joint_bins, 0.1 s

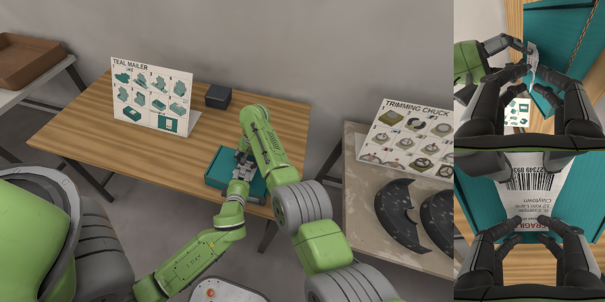R joints -30 34 35 20 31 -105 -23, 585 90 874, 5 0 -100, 6 100 0, 25, tips 18 -20 147, 18 21 147, -18 20 147, -18 -20 146. L joints -33 -27 14 112 -28 -62 66, 493 95 906, 88 9 -47, -47 -1 -88, 13, tips 18 17 146, 18 -11 145, -18 -12 145, -18 14 145. Torso joints 746. Base. Camera 102 24 1584, 57 19 -80, 31 -95 0

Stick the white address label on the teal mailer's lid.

128 128 128 128 128 128 128 57 128 128 128 128 128 128 128 128 128 128 128 128 126 126 128 130 127 127 130 0 128 126 128 128 130 127 128 130 127 128 126 127 128 128 128 128
